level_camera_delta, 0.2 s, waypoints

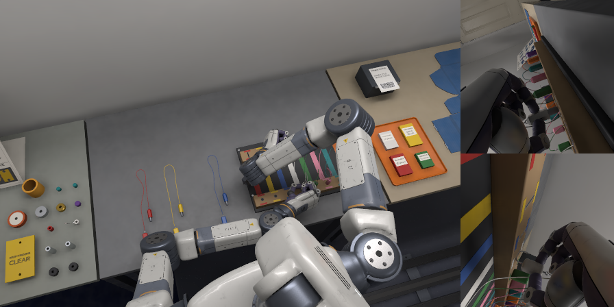R 213 1069 584, 89 39 25, -29 3 96, 4, tips 18 33 106, 19 60 108, 7 44 66, -10 42 58, -22 41 53. L 246 1071 435, 11 34 93, -99 7 9, 2, tips 18 -34 107, 18 -57 107, 7 -44 66, -10 -42 59, -21 -40 53. Base. Camera 1936, 0 89 45, 100 0 0

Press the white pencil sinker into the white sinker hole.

R500501500500500500496t501504498i501495498m500500498r500501499l500500499 L501499502500500500498t500496498i500503499m500500500r500500500l500500500 B500500500
